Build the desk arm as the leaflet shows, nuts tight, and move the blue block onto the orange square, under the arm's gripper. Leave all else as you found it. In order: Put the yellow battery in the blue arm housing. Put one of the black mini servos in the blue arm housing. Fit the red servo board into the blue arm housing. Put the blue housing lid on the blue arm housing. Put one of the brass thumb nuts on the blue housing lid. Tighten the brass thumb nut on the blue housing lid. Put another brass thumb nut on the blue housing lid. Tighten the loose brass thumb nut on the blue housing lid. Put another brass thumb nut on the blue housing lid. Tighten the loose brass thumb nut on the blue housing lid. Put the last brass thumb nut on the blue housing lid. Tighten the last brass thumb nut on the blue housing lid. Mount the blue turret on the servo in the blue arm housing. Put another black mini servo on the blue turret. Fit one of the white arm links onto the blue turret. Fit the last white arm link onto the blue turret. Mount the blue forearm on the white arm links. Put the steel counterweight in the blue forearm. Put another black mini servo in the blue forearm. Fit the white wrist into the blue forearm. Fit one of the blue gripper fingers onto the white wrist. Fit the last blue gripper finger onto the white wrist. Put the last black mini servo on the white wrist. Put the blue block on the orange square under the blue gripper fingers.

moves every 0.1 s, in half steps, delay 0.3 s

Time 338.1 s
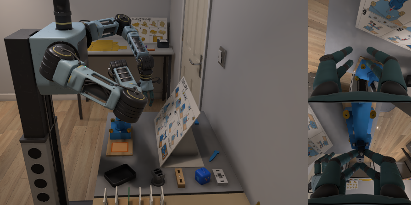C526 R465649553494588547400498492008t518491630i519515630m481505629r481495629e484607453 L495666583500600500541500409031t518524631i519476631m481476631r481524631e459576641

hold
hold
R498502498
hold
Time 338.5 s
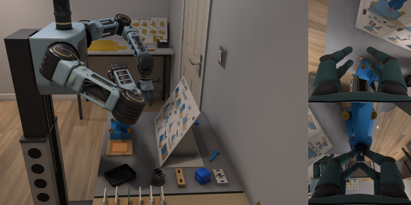C526 R465651553494588548400498492008t518491630i519515630m481505629r481495629e484608452 L495666583500600500541500409031t518524631i519476631m481476631r481524631e459576641

hold
hold
Rt500511495i500482492m500484491r500516491
R498498500t500504499i500494498m500494498r500506498
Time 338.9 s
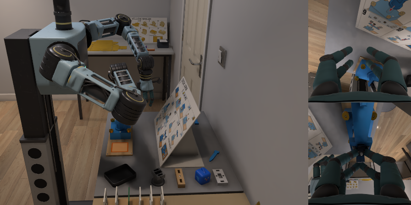C526 R465652553494588548400498492008t518491630i519515630m481505629r481495629e484608452 L495666583500600500541500409031t518524631i519476631m481476631r481524631e459576641

Rt500499500i500501500m500501500r500499500
Rt500497500i500503500m500503500r500497500
Rt500495500i500505500m500505500r500495500
Rt500491500i500508500m500510500r500490500
Rt500490501i500508501m500509501r500490501
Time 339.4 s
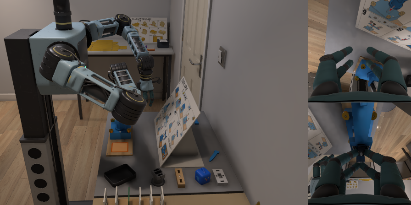C526 R465651553494588548400498492011t518490630i519517631m481507630r481494630e484608452 L495666583500600500541500409031t518524631i519476631m481476631r481524631e459576641

Rt500491501i500501501m500507501r500492501
Rt501493501i500496500m500504501
R500498498t501494501
Rt501498500
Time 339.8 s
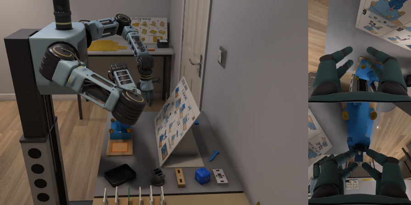C526 R465651553494588548400498492026t518482630i519524631m481516630r481485631e484608452 L495666583500600500541500409031t518524631i519476631m481476631r481524631e459576641

Rt500503500i500498500m500501500r500499500
hold
R496498498
hold
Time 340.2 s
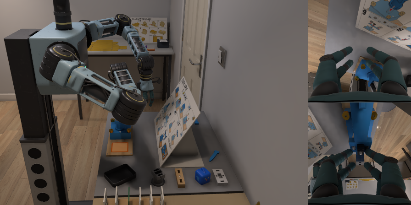C526 R465651553494588548400498492027t519477631i519520631m481518631r481482631e484608452 L495666583500600500541500409031t518524631i519476631m481476631r481524631e459576641

Rt500501500
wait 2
R498478498t500488500i500512500m500512500r500488500 L492476497
R498458498t500476500i500524500m500524500r500476500 L484452497
R498438498t500466500i500534500m500534500r500466500 L464434496
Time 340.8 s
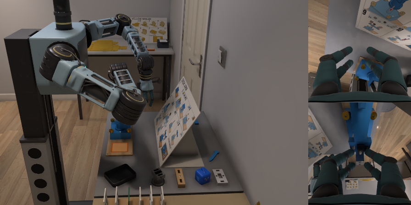C526 R465651553494588548400498492022t519481631i519519631m481519631r481481631e484608452 L495666583500600500541500409031t518524631i519476631m481476631r481524631e459576641

R496432500t500470500i500532500m500533500r500467500 L446434497
R496448500t500481499i500522499m500522499 L452452497
hold
L486490497
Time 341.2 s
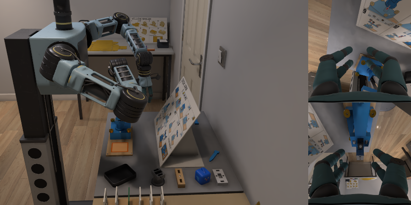C526 R465644553494588548400498492085t519448632i519549632m481549632r481451632e485605453 L491658583500600500541500409031t518524631i519476631m481476631r481524631e455573644

hold
hold
R498498498
hold
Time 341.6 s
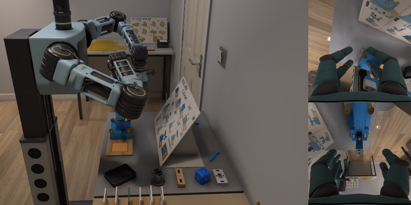C526 R465640553494588548400498492104t519440631i519560631m481560631r481440632e486603453 L487655583500600500541500409031t518524631i519476631m481476631r481524631e453573645

hold
hold
R498498498
hold
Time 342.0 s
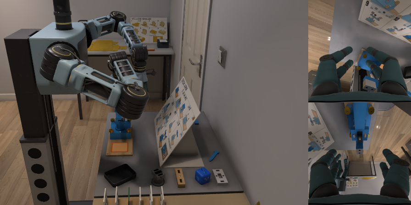C526 R465640553494588548400498492104t519440631i519560631m481560631r481439632e486603453 L487655583500600500541500409031t518524631i519476631m481476631r481524631e453573645

hold
B503500500
R498498500 B513500500
B527500500
L506502500500500500500 B538500501
B544500501
B543500500
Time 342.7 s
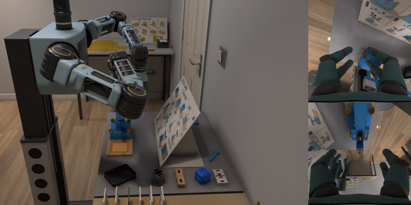C526 R467639553495588548400498492104t519440631i519560631m481560631r481439632e491603454 L489655583500600500541500409031t518524631i519476631m481476631r481524631e458573645

L498498498 B536500500
B523500500
hold
hold
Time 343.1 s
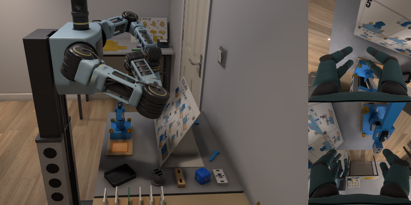C526 R487640555494588548400497492104t519440631i519560631m481560631r481439632e508603455 L509656585499600500541500409031t518524631i519476631m481476631r481524631e474573647

hold
hold
hold
hold
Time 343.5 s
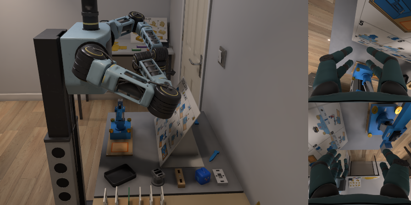C526 R488639555494588548400498492104t519440631i519560631m481560631r481439632e510603456 L511655585500600500541500409031t518524631i519476631m481476631r481524631e476573647

hold
hold
R502508462498490500500
R515518425494478498500
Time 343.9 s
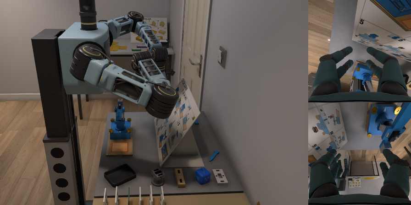C526 R490640555494588548400498492104t519440631i519560631m481560631r481439632e510603455 L512655585500600500541500409031t518524631i519476631m481476631r481524631e476573647

R526530383490468497500
R531538358488460497500
R532542346488456497500
R532544342488454497500
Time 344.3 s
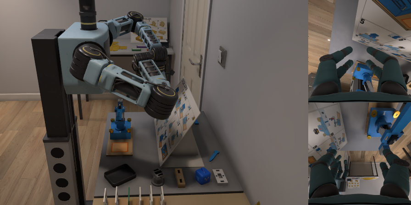C526 R491641549492588546401498486104t519440631i519560631m481560631r481439632e508602446 L511655585500600500541500409031t518524631i519476631m481476631r481524631e476573647

R531544340486454495500
R533544340486454493500
R533544340486454493500
R533544340486454493500
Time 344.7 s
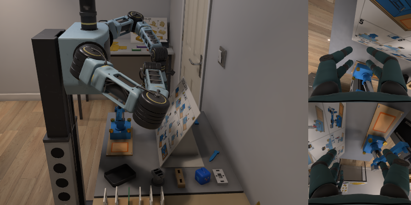C526 R496648526484591538407499464104t519440631i519560631m481560631r481439631e497598426 L511655585500600500541500409031t518524631i519476631m481476631r481524631e476573647

R533544338486452493500
R533544338489452491500
R533544338489452491500
R536544342489454489500
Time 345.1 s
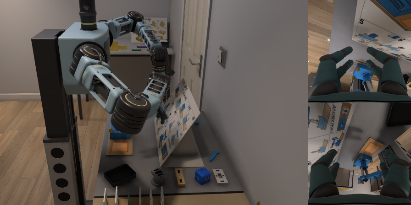C526 R501655501480594528418499443104t519440631i519560631m481560631r481439631e483593414 L511655585500600500541500409031t518524631i519476631m481476631r481524631e476573647

R554546353491454489500
R578546375491454489500
R610540417491454489500e543514521
R637534463491454487500e583522544
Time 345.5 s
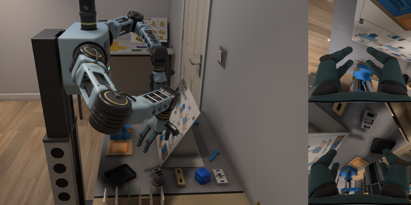C526 R506661479478596520433500426104t519440631i519560631m481560631r481439631e474589408 L511655585500600500541500409031t518524631i519476631m481476631r481524631e476573647

R654526502491454487500e608530565
R661522527493452486500
R662518539495454486500
R661520545495454484500
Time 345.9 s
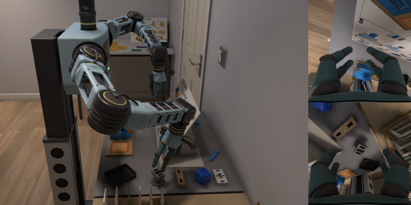C526 R523668463480597510455500411104t519440631i519560631m481560631r481439631e481591412 L511655584500600500541500409031t518524631i519476631m481476631r481524631e476573647

R657532544497454484500
R646550542497454484500
R614578532499456484500
R579594523499460484500
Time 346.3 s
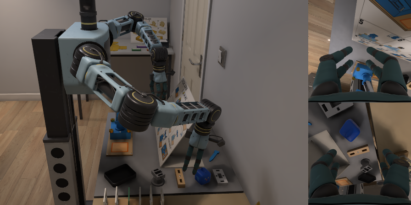C526 R546671467483599504475500403104t519440631i519560631m481560631r481439631e494595423 L511655585500600500541500409031t518524631i519476631m481476631r481524631e476573647

R541578513499472486500
hold
R504520502498492494500
hold
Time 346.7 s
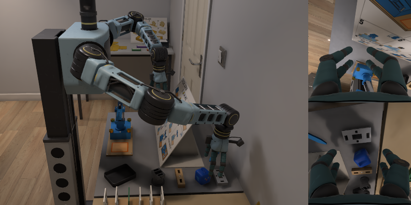C526 R566681472489599501499501400104t519440631i519560631m481560631r481439631e506601441 L511655585500600500541500409031t518524631i519476631m481476631r481524631e476573647

hold
hold
hold
hold
